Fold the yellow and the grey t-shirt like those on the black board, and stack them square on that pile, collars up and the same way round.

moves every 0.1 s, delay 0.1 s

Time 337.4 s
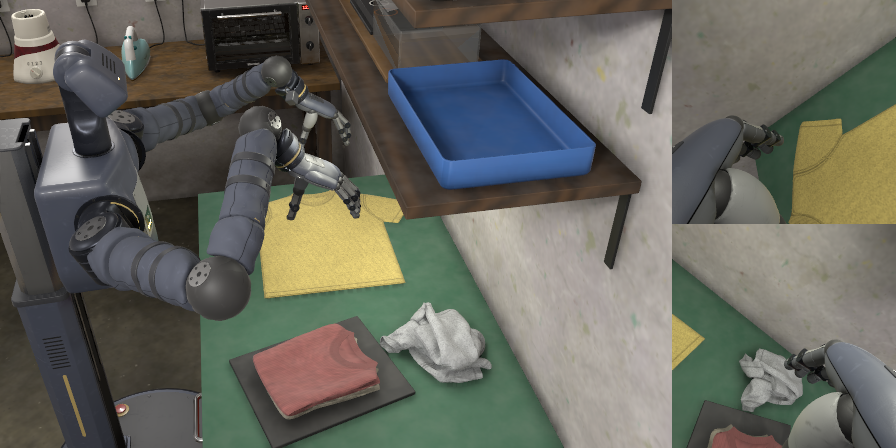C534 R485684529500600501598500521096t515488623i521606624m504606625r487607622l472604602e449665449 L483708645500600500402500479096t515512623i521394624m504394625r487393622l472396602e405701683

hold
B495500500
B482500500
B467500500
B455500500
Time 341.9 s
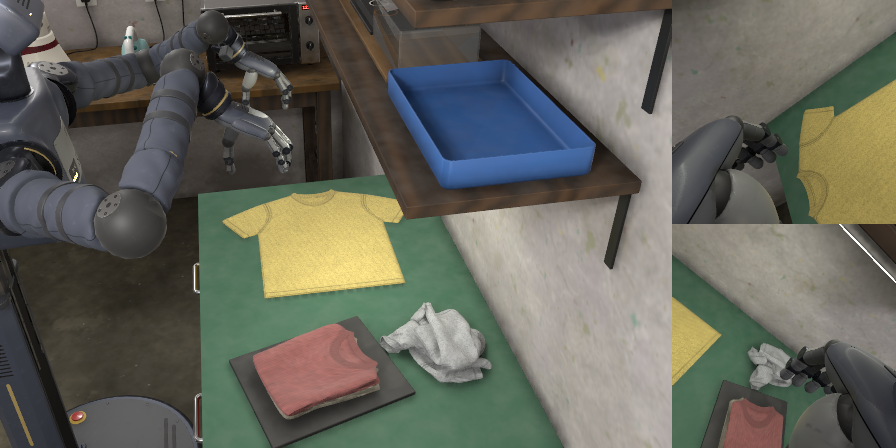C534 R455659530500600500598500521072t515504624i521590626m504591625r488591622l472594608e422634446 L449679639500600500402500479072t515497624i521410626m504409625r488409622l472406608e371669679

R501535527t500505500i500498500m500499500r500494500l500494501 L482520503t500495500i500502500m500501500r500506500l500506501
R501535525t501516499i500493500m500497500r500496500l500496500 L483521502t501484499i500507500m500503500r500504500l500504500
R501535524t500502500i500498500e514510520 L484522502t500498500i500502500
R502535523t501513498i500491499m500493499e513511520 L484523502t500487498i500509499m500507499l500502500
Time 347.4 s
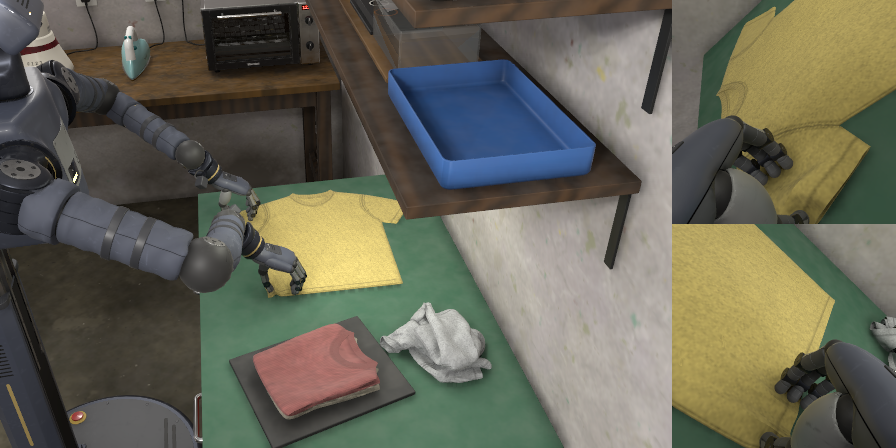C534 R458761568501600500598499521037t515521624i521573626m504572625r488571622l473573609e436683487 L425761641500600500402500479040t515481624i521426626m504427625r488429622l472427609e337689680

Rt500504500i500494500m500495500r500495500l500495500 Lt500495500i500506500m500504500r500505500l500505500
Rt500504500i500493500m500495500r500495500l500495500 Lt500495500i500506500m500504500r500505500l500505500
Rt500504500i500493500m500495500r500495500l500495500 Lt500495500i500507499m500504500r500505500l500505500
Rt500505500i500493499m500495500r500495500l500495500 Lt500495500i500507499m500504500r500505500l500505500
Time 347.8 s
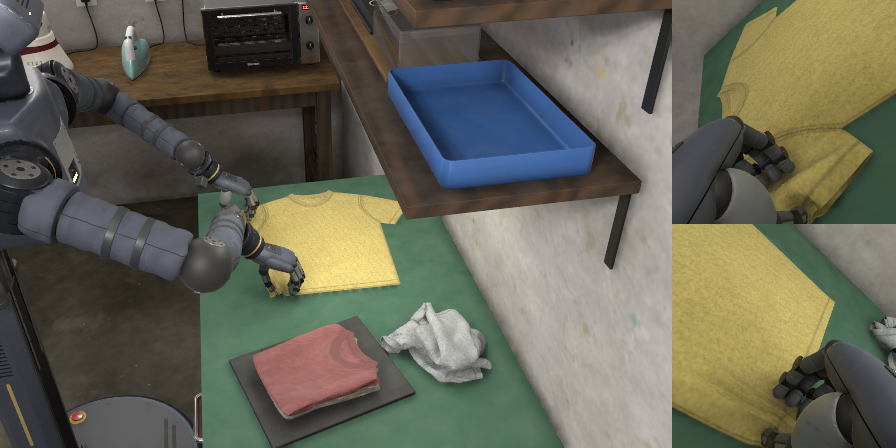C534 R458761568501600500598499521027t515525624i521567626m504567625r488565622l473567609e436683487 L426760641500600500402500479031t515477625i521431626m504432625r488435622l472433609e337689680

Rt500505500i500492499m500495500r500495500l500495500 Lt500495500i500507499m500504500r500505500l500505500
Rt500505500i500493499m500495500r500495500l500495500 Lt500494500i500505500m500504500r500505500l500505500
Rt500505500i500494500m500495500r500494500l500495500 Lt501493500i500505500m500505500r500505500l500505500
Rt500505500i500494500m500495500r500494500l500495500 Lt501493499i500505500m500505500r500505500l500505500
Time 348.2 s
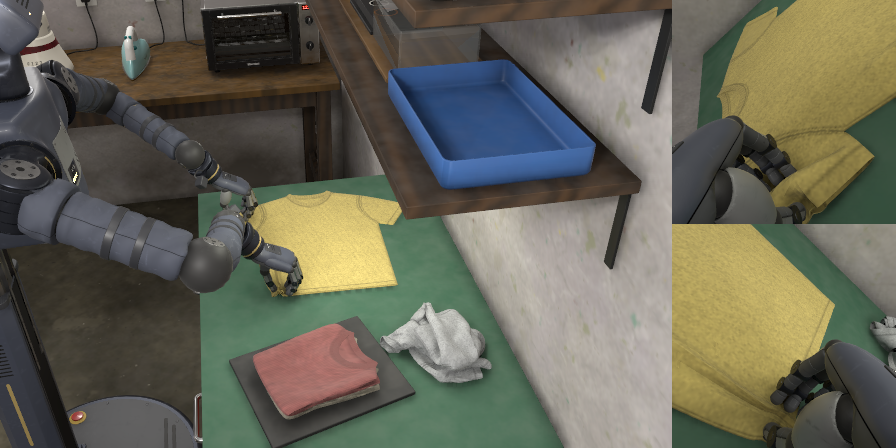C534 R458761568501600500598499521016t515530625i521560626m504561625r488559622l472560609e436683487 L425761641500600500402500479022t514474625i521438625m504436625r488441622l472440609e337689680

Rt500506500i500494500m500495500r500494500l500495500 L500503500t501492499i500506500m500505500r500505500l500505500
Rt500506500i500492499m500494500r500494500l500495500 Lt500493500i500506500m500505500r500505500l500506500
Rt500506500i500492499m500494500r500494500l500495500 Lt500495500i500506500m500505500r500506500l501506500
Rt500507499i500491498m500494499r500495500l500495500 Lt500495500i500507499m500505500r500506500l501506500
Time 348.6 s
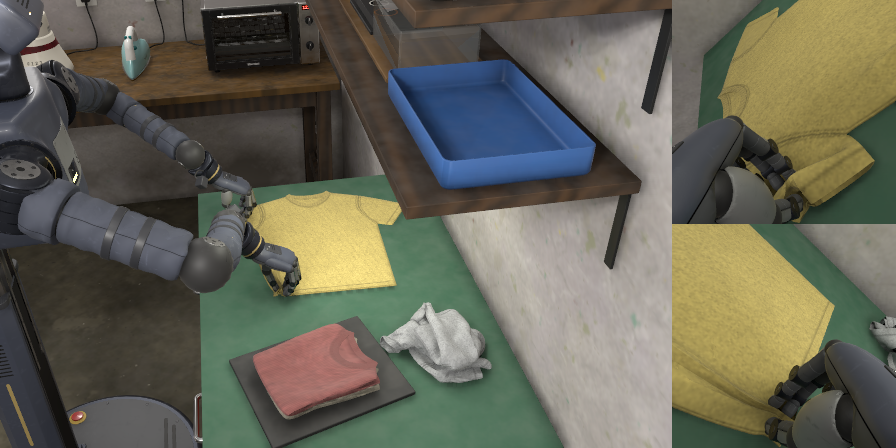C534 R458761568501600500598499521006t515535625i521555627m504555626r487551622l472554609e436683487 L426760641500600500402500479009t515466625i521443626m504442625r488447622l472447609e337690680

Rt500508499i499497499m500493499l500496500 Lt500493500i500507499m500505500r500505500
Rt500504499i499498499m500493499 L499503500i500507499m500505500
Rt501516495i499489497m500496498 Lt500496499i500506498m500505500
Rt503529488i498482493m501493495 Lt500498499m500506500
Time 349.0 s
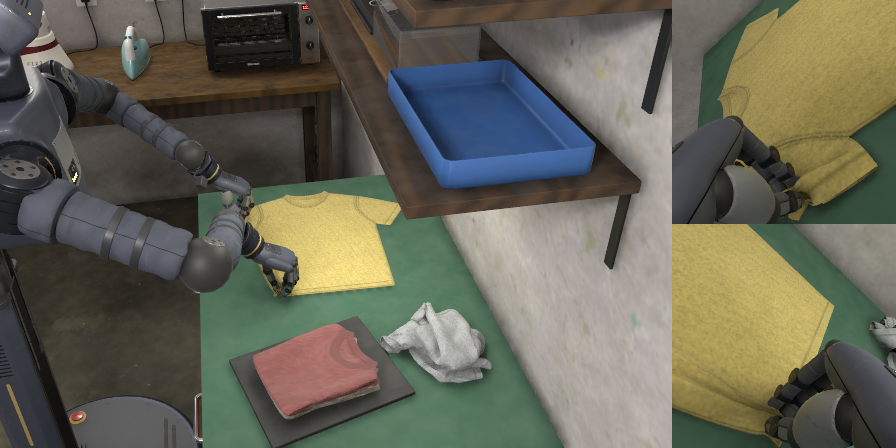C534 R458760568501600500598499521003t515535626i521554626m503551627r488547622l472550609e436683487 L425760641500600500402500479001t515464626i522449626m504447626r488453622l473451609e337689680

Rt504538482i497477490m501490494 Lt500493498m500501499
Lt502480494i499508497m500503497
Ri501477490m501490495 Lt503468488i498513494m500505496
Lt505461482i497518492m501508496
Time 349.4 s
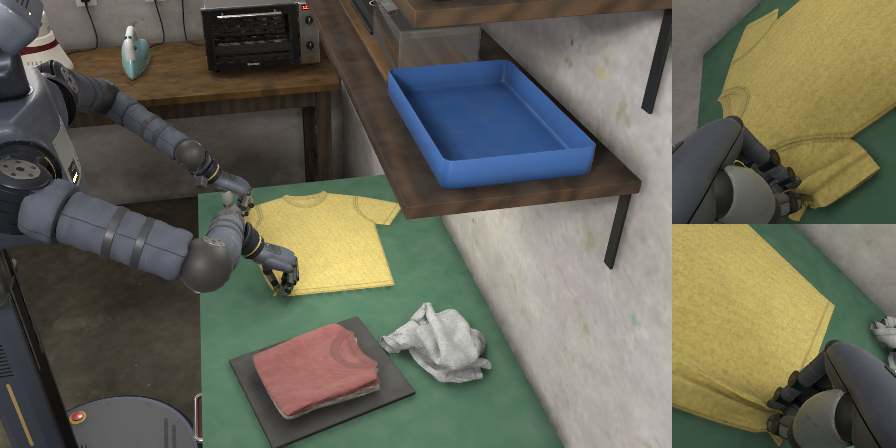C534 R458761568500600500598500521000t514538625i522552626m502552626r488547622l472549609e436683487 L425760641500600500402500479000t515464625i522451625m504450625r488453622l473451609e337690680

Rm502489495 Lm501508496
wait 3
Rt506536482
hold
R500501499 L500500500
R500496499 L500495500
R500489499 L501488500t505464482
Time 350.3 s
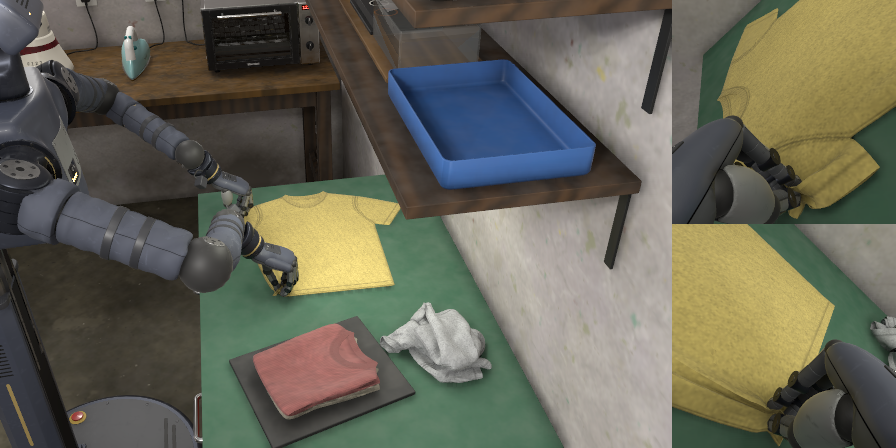C534 R458760568500600500598500521000t514538625i521552626m502551626r488547622l472549609e436683487 L425760641500600500402500479000t514461625i522450626m504450625r488453622l473451609e337689680

R500482499m503489494 L501480499e502488505
R499479499i497477489 L500475498
R498479498 L499475498
R498480498 L499476499
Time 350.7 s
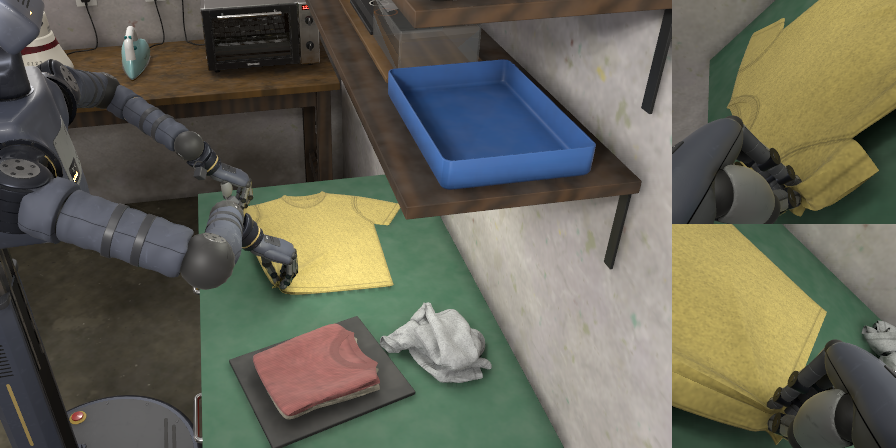C534 R458754567500600500598500521000t514538625i522552626m502551626r488547622l472549609e437679485 L425753641500600500402500479000t514461625i522450626m504450625r488453622l473451609e337685682

R498481498e504487497 L501475499
R498482499 L501475499
R497482498 L501475499
R497482498 L501474499
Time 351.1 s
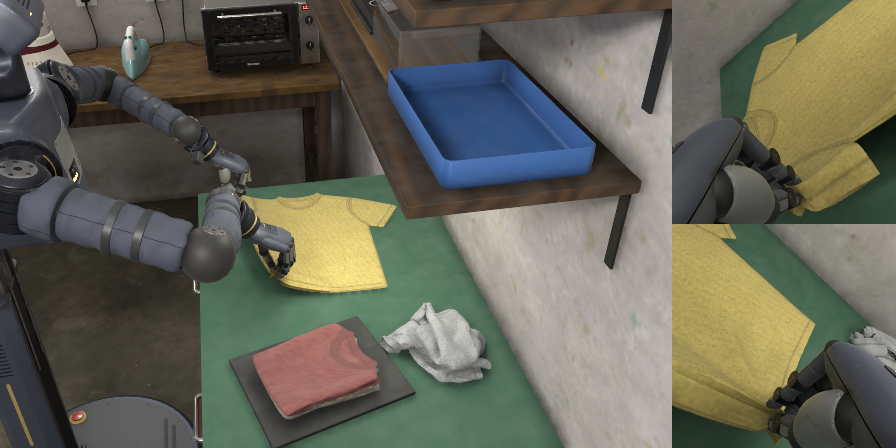C534 R457745567500600500598500521000t514538625i522552626m502551626r488547622l472549609e438674483 L425742640500600500402500479000t514461625i522450626m504450625r488453622l473451609e337681684

R497482498 L500475498
R496483498 L501475498
R496484498 L501475499
R496484497 L501476499
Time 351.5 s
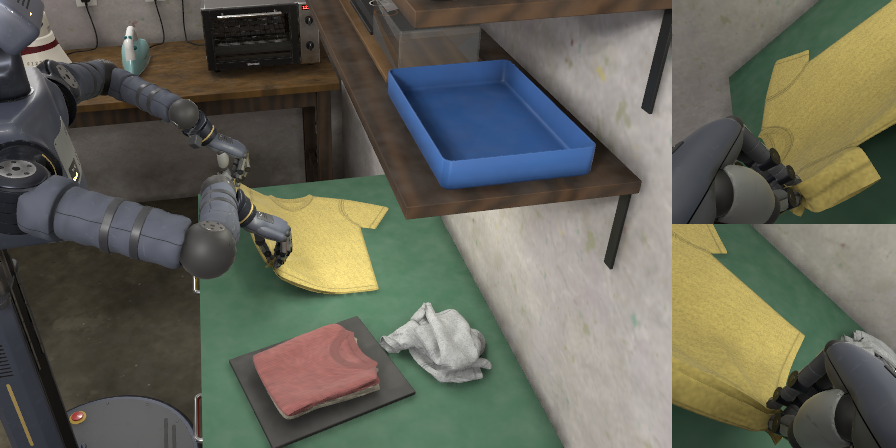C534 R455737566500600500598500521000t514538625i522552626m502551626r488547622l472549609e439671482 L426730640500600500402500479000t514461625i522450626m504450625r488453622l473451609e338678685

R496485497e501490496 L501475498
R495486497e501490497 L501476498
R496488497e501492497 L501479499
R496491498 L501483499
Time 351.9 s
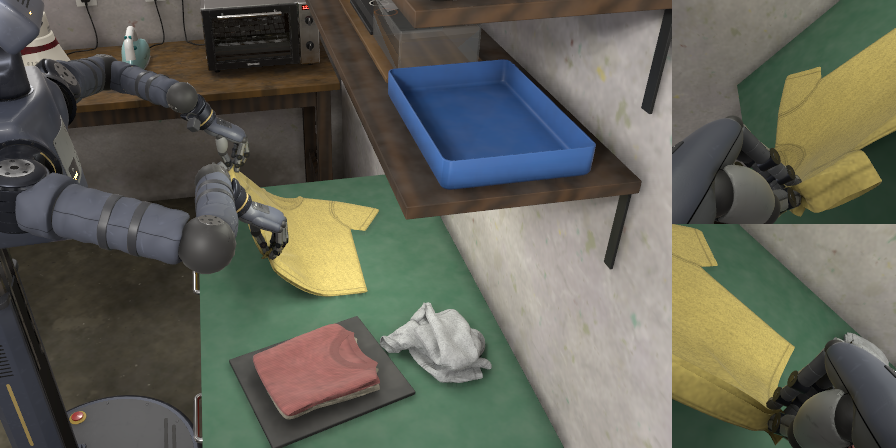C534 R454731564500600500598500521000t514538625i522552626m502551626r488547622l472549609e439667480 L426720639500600500402500479000t514461625i522450626m504450625r488453622l473451609e339674686

R497493498 L501487500
R498495499 L501492500
hold
hold
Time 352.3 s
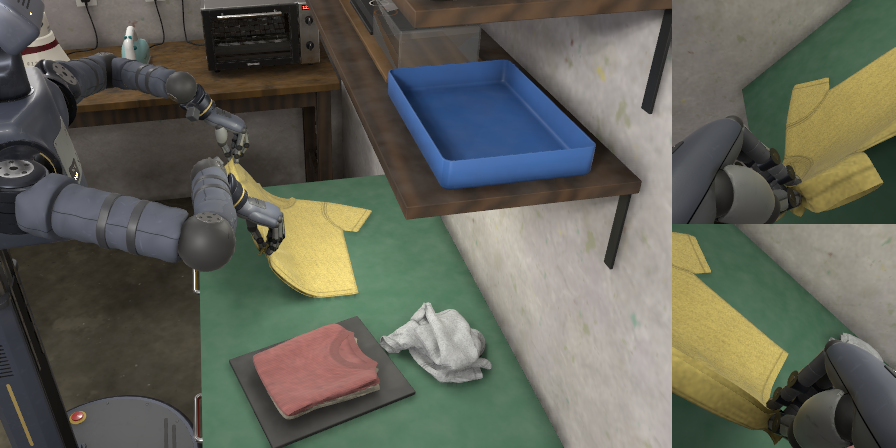C534 R452728564500600500598500521000t514538625i522552626m502551626r488547622l472549609e439665479 L427714639500600500402500479000t514461625i522450626m504450625r488453622l473451609e341674686

hold
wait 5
R499495499 L500493499
R497490498500500499500 L500487499500500499500
R495484497 L499480498
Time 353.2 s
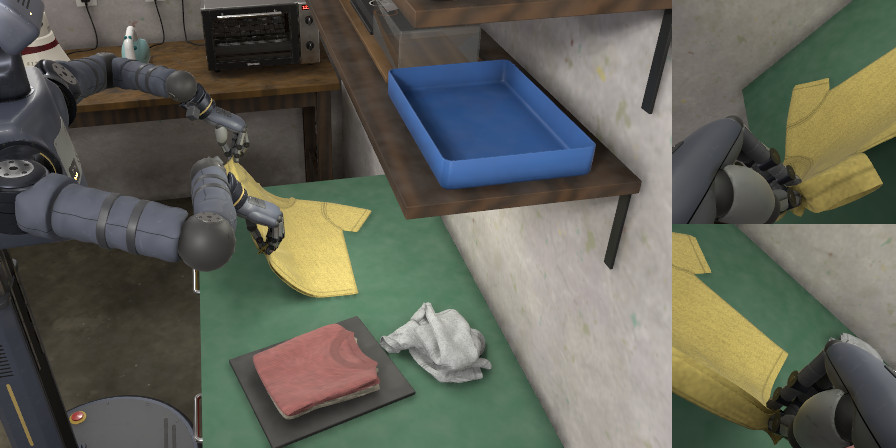C534 R452727564500600500598500521000t514538625i522552626m502551626r488547622l472549609e439665479 L427713639500600500402500479000t514461625i522450626m504450625r488453622l473451609e341674686

R493480496500500499500 L499474497500500499500
R493478496500500498500 L499472497501500498500
R493478497500500498500e501487498 L500472497
R493478497e501485497 L500473497500500499500
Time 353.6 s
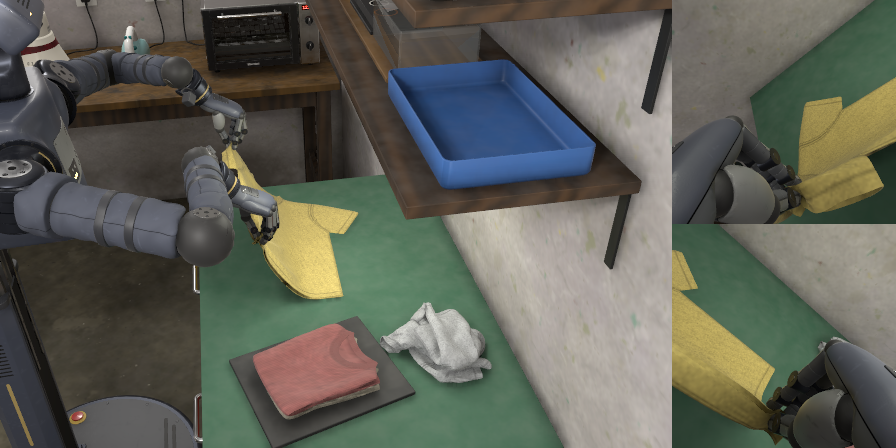C534 R450719562502600500598498521000t514538625i522552626m502551626r488547622l472549609e439662478 L427703638502600501402502479000t514461625i522450626m504450625r488453622l473451609e343672686

R494477497501500498500e500486498 L499473497500500498500
R494477497 L499472498
R494477497500500498500 L499472497500500498500
R494476496500500498500 L499473497501500498500
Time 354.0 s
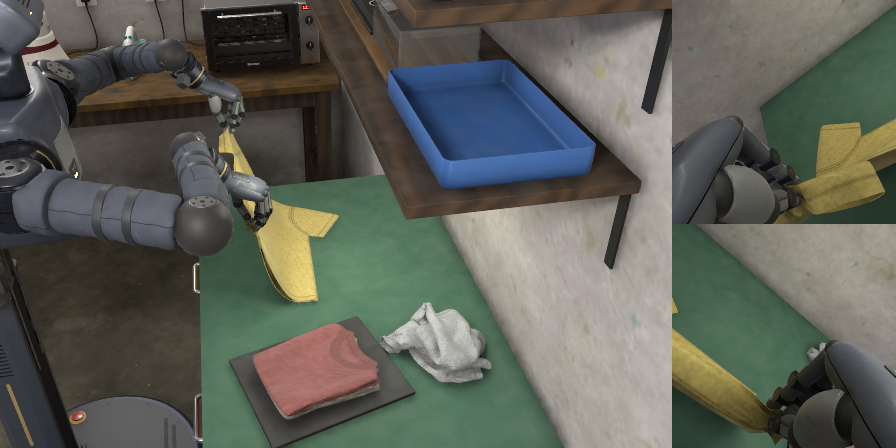C534 R447709561505600501598495521000t514538625i522552626m502551626r488547622l472549609e440656476 L427690637505600501402505479000t514461625i522450626m504450625r488453622l473451609e347669686

R494476497500500498500 L498473497501500498500
R495476497500500498500 L499472498500500498500
R495477497500499498500 L499473498500500498500e511490499
R495476497501500498500 L498473497500500498500
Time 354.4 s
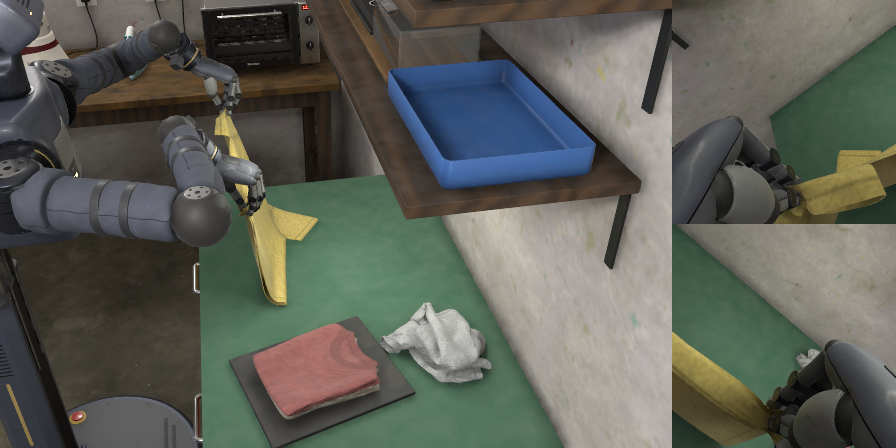C534 R444698560508600501597492521000t514539625i522552626m502551626r488547622l472549609e439650476 L426678636508600502403508479000t514461625i522450626m504450625r488453622l473451609e352667686

R495476497501500498500e498484499 L497473497501500498500
R495475497500500497500e499482498 L498473497501500497500
R495475497500500497500e498483500 L498472497500500497500
R495475498500500498500 L497472498500500497500e508485499
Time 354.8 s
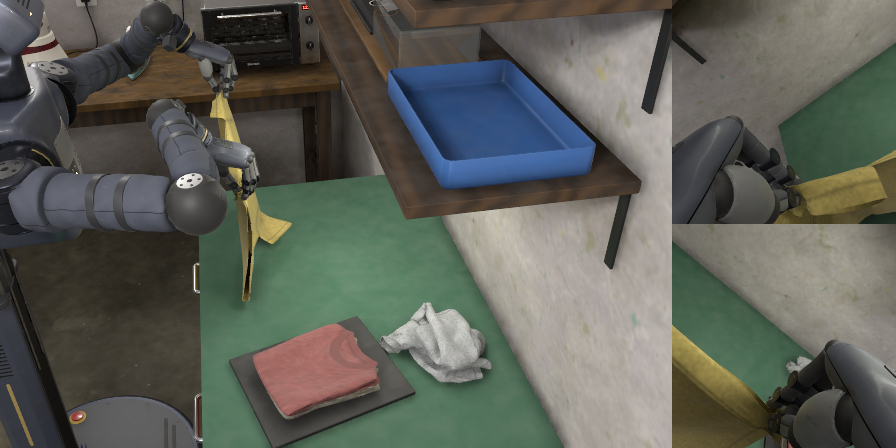C534 R443687558512599503597488521000t514539625i522552626m502551626r488547622l472549609e439644475 L425666634512599503403512479000t514461625i522450626m504450625r488453622l473451609e357663685

R496475498501500498500 L496473497501500497500e506482500
R496474497501500497500 L496473497501500497500e504479500
R496474497500500497500e495479498 L496474497501501497500e502480500
R496477497500500497500e493474497 L496476497500500497500e500481500
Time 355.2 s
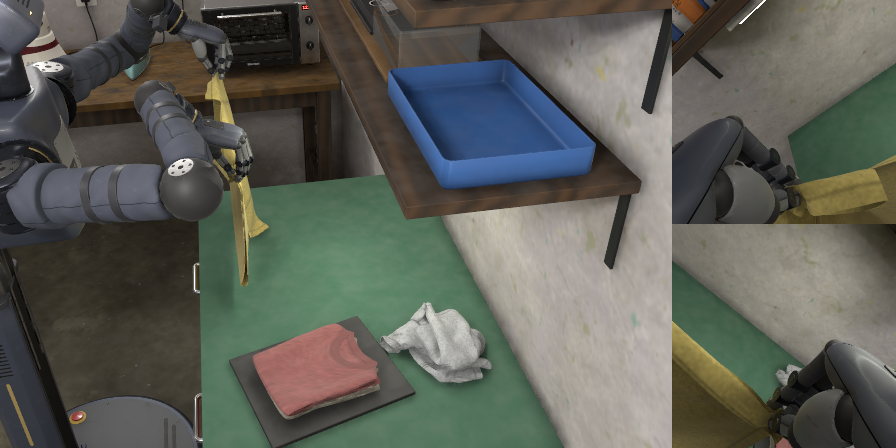C534 R441676557516599504596484521000t514539625i522552626m502552626r488547622l472549609e438637475 L424654633516599504404517479000t514461625i522450626m504450625r488453622l473451609e360656685

R497480498501500497500e493478497 L497479498500500498500e498482499
R498485499 L497484499500500498500e499486499
R499489499500500499500 L498489499e498491500
L500495499500500499500
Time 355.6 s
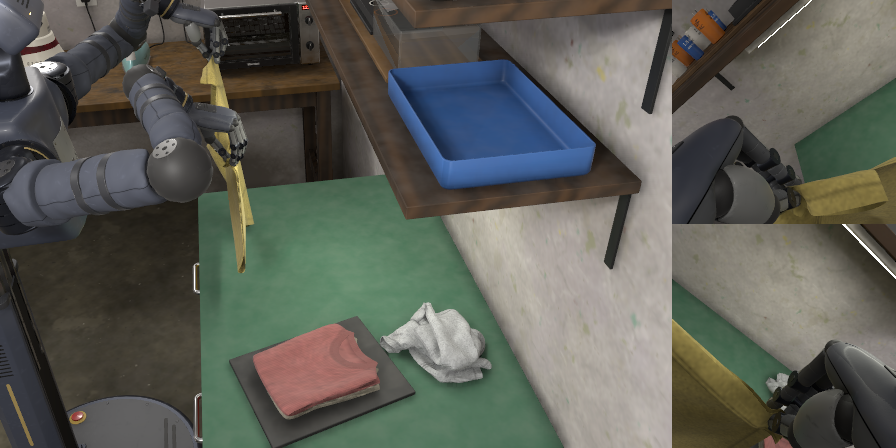C534 R440667557520598504596480521000t514539625i522552626m502552626r488547622l472549609e435628473 L423645632520598504404520479000t514461625i522450626m504450625r488453622l473451609e360648685

R500498500
hold
L500499500
hold
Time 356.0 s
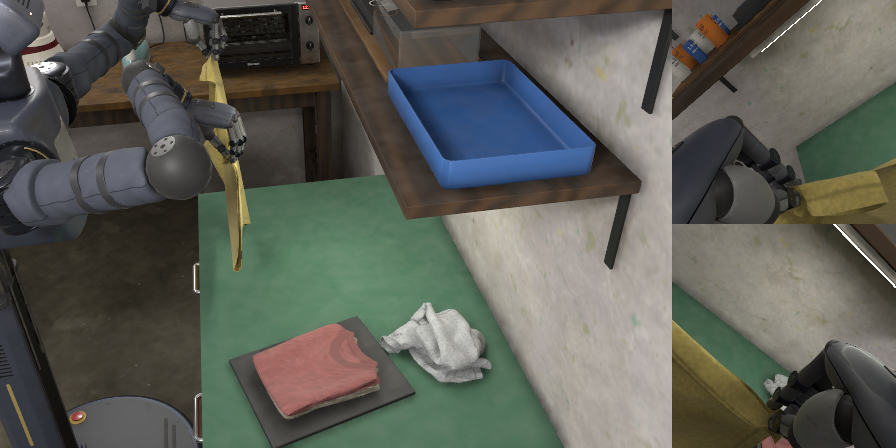C534 R440666556520598504596479521000t514539625i522552626m502552626r488547622l472549609e435628473 L423644632521598504404521479000t514461625i522450626m504450625r488453622l473451609e360647685

hold
hold
hold
hold
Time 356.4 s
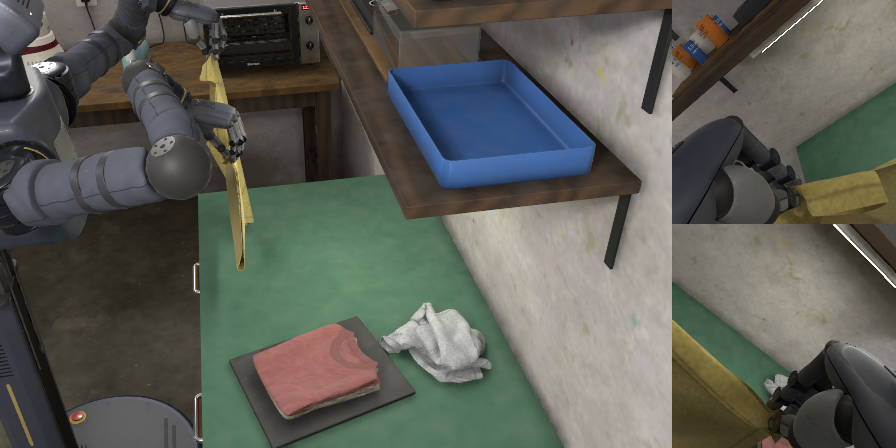C534 R440666556520598504596479521000t514539625i522552626m502552626r488547622l472549609e435628473 L423644632521598504404521479000t514461625i522450626m504450625r488453622l473451609e360647685

hold
hold
hold
hold
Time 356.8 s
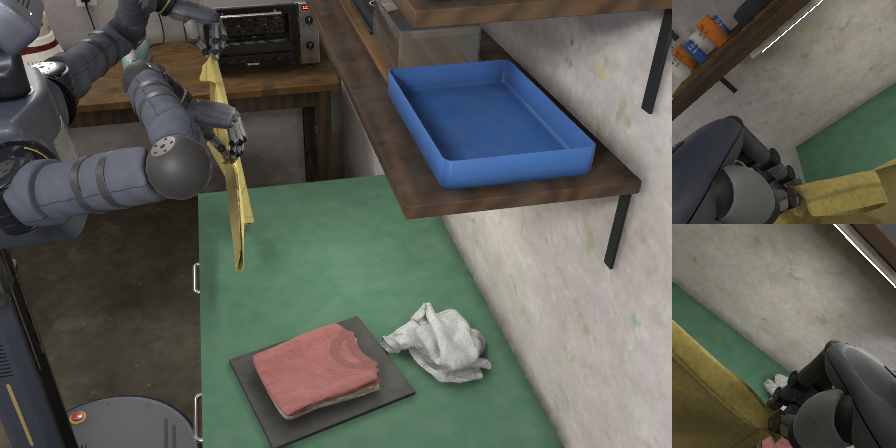C534 R440666556520598504596479521000t514539625i522552626m502552626r488547622l472549609e435628473 L423644632521598504404521479000t514461625i522450626m504450625r488453622l473451609e360647685

hold
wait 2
R499500500 L499500500
R494500499500500501500 L494500499500500501500
R489500497500500502500e497491499 L488500498500500503500e493493500
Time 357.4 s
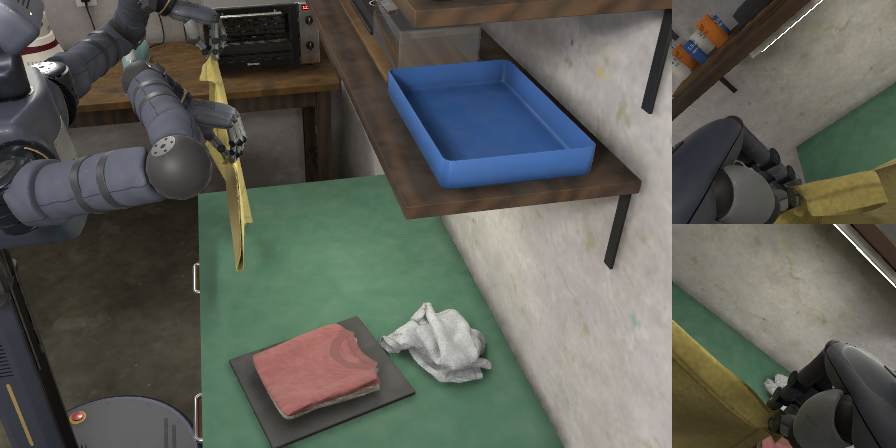C534 R439666556520598504596480521000t514539625i522552626m502552626r488547622l472549609e435628474 L423644632520598504404521479000t514461625i522450626m504450625r488453622l473451609e360647685

R484500496499500503500e494484499 L483500497500500503500e489490502
R480501496499500504500e495486501 L481500496499500504500e490492502
R483501497499500503500e497491501 L483501497e493495501
R489503498499500502500e497491500 L489503498499500502500e493496502
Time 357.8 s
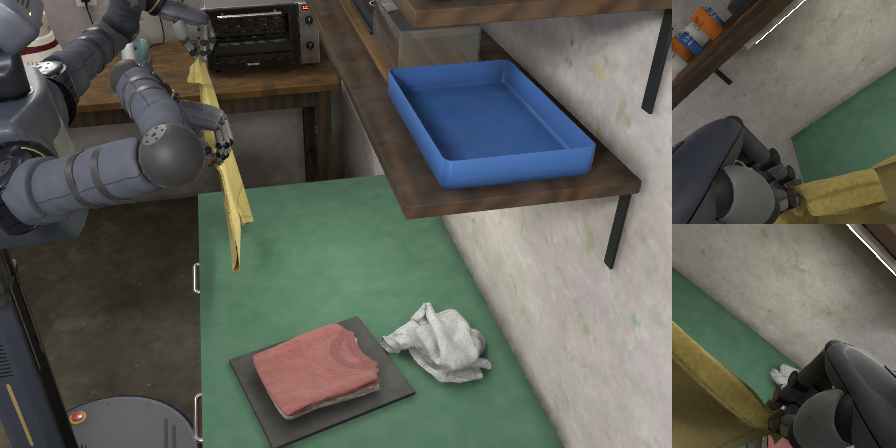C534 R432666555515599503597484521000t514539625i522552626m502552626r488547622l472549609e433623474 L415644630516599503404516479000t514461625i522450626m504450625r488453622l473451609e356644686

R495508499e497492500 L495508499500500502500e490496503
R499512499e499498500 L499512499
R500514500e503504500 L500514500
R502513500e503505500 L502513500
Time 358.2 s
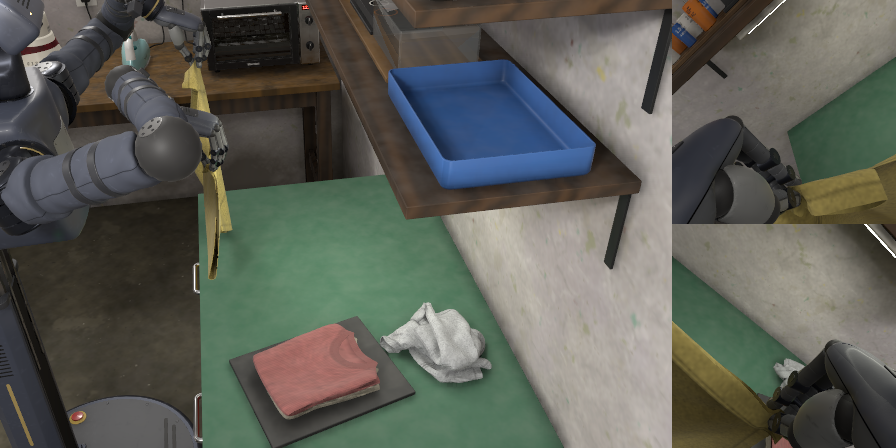C534 R430670554514599503597486521000t514539625i522552626m502552626r488547622l472549609e432620474 L413648630514599503403514479000t514461625i522450626m504450625r488453622l473451609e352643687

R506511501 L506511501500500499500
R510509502500500499500 L510509502
R514507502501500498500 L514506503500500498500
R517506503501500498500 L516505503500500497500
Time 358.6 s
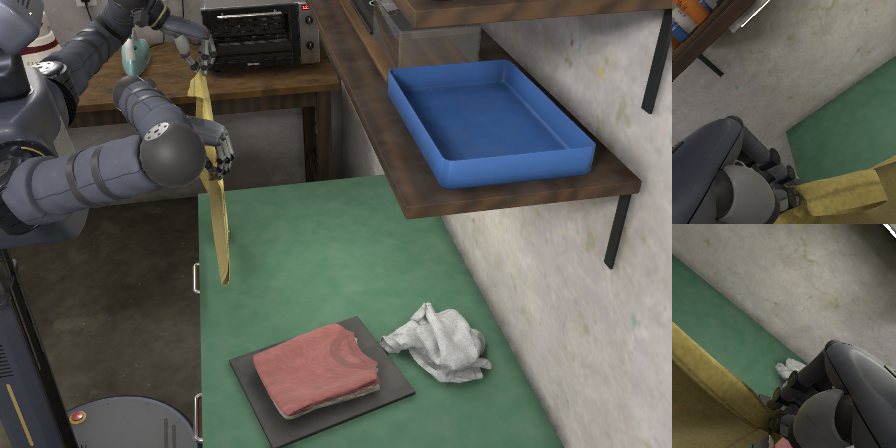C534 R433675555515599503597485521000t514539625i522552626m502552626r488547622l472549609e433623474 L416653631515599503403515479000t514461625i522450626m504450625r488453622l473451609e351646687

R518506503500500498500 L518505503
R519505504501500497500 L519506504501500498500
R519505504501500497500 L519506504501500497500
R518506503 L519506504
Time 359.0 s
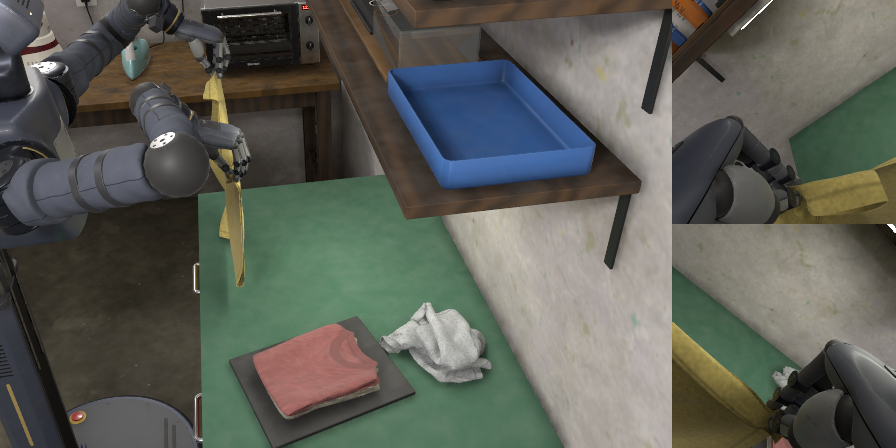C534 R441677557518598504596481521000t514539625i522552626m502552626r488547622l472549609e434626473 L425655633518598504404518479000t514461625i522450626m504450625r488453622l473451609e353648687

R517507503500500498500 L517506503500500498500
R515508503500500498500 L515507503500500498500
R513508503501500498500 L513508503500500498500
R513509503 L513509503501500498500
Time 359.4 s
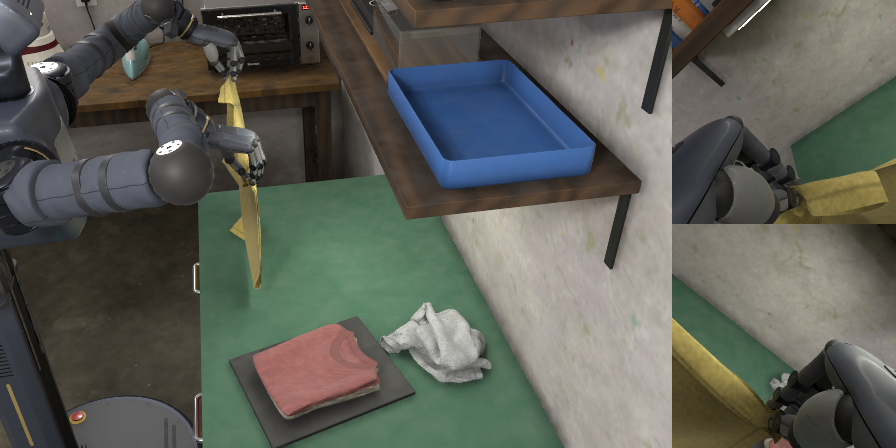C534 R449680558521598504595479521000t514539625i522552626m502552626r488547622l472549609e435630473 L432658634520598504404521479000t514461625i522450626m504450625r488453622l473451609e355650687

R513510502500500499500 L513509502
R513510502 L513510502500500499500
R513510502501500498500 L512511502500500498500
R512511502 L512511503
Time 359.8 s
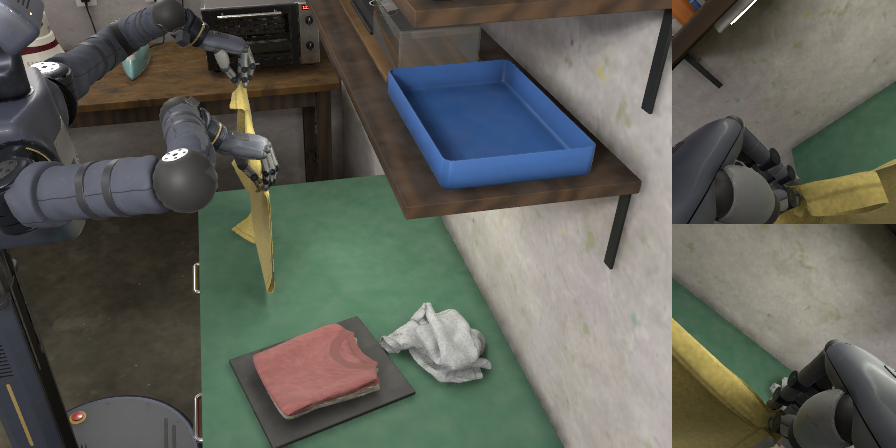C534 R455685560522597504595477521000t514539625i522552626m502552626r488547622l472549609e436633473 L438663635522597505405523479000t514461625i522450626m504450625r488453622l473451609e356652686

R512511502 L512511503
R512511502500500499500 L512511502500500499500
R512512503 L512512502
R511513502500500499500 L511512502500500498500
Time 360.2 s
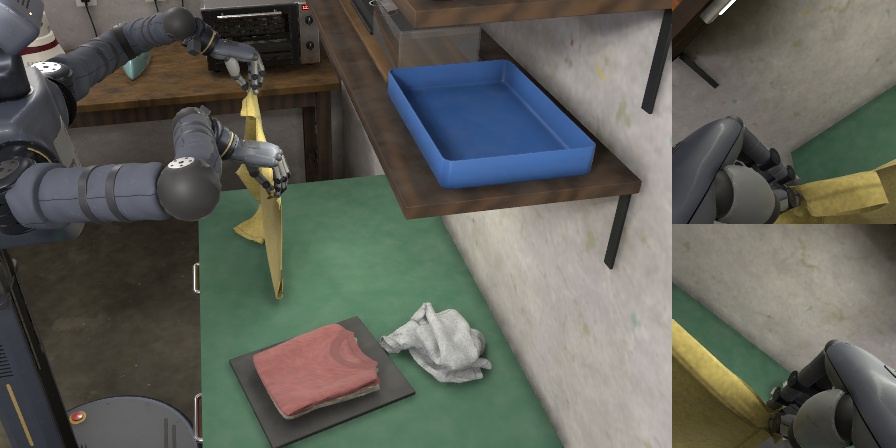C534 R460690561524597505595476520000t514539625i522552626m502552626r488547622l472549609e437637474 L443668637524597505405524479000t514461625i522450626m504450625r488453622l473451609e357655686

R510511502 L510511502
R508509502500500499500 L508510502
R506508501 L506508501
R504505501 L504505501
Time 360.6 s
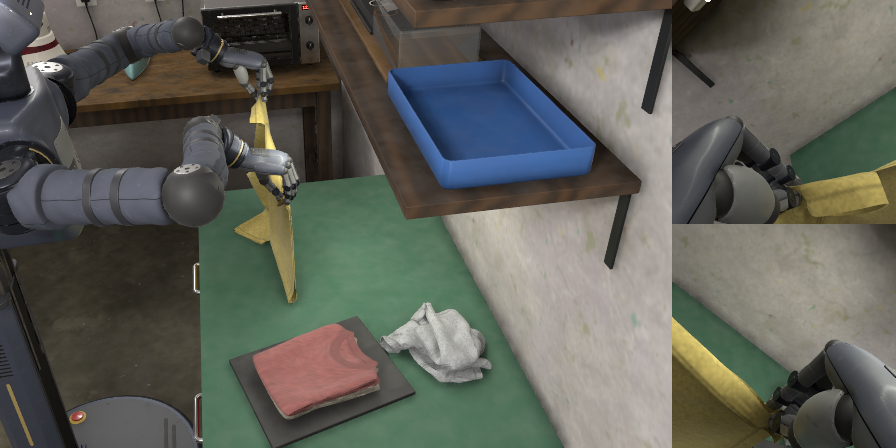C534 R464695562525597505595475520000t514539625i522552626m502552626r488547622l472549609e438641475 L448673638525597505406526479000t514461625i522450626m504450625r488453622l473451609e358657686

R502502500
R500501500501500499500 L500500500
hold
hold
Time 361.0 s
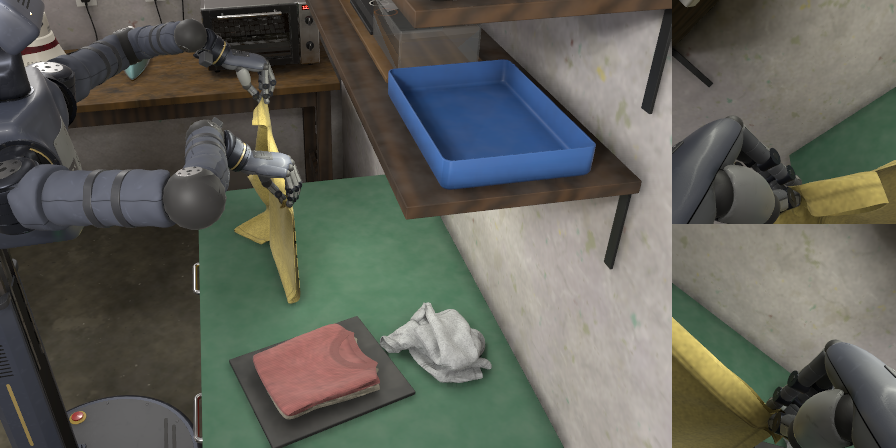C534 R465696562526597506594474520000t514539625i522552626m502552626r488547622l472549609e438642475 L449674638525597505406526479000t514461625i522450626m504450625r488453622l473451609e358658685

hold
R505501501 L505501501
R510503502 L510503502501500499500
R515505503500500499500 L515506503
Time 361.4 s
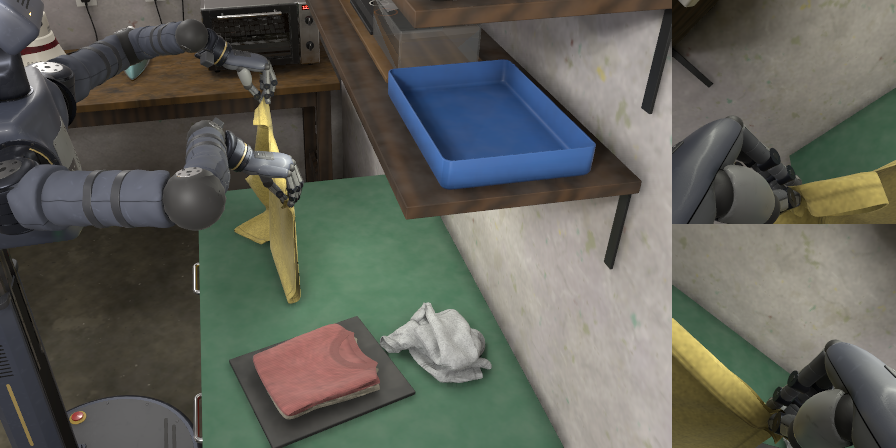C534 R467696562526596506594474520000t514539625i522552626m502552626r488547622l472549609e438642475 L450674638525597505406526479000t514461625i522450626m504450625r488453622l473451609e359658685

R519507503 L519507504500500498500
R521508504500500498500 L521508504
R520509504e502505505 L520509504500500498500
R519510503e502505505 L519510504
